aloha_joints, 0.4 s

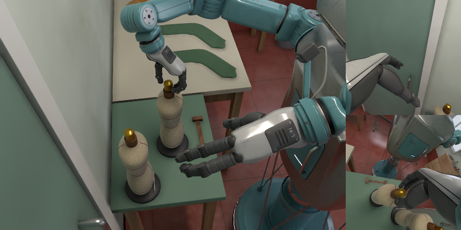R joints 111 28 -83 72 122 -108 -94, 499 -166 320, 19 -12 -98, -81 54 -22, 30, tips 15 24 124, 24 70 126, 6 70 125. L joints 18 141 32 124 94 -49 123, 463 202 558, 59 -46 -67, -74 -64 -21, 96, tips 15 12 123, 21 -106 124, 4 -106 125. Torso joints 278. Base. Camera 535 466 967, -4 -62 -78, -99 12 -4
[0.315, 2.459, 0.563, 2.170, 1.638, -0.857, 2.142, 1.00, 0.015, 0.012, 0.123, 0.021, -0.106, 0.124, 0.004, -0.106, 0.125, 1.932, 0.487, -1.457, 1.251, 2.121, -1.886, -1.643, 0.32, 0.015, 0.024, 0.124, 0.024, 0.070, 0.126, 0.006, 0.070, 0.125, 0.278, 0.000, 0.000, 0.000]

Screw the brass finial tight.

[0.316, 2.459, 0.563, 2.169, 1.640, -0.857, 2.140, 1.00, 0.015, 0.012, 0.123, 0.021, -0.106, 0.124, 0.004, -0.106, 0.125, 1.948, 0.478, -1.484, 1.243, 2.136, -1.894, -1.698, 0.32, 0.014, 0.023, 0.124, 0.024, 0.070, 0.126, 0.006, 0.069, 0.125, 0.278, 0.000, 0.000, 0.000]
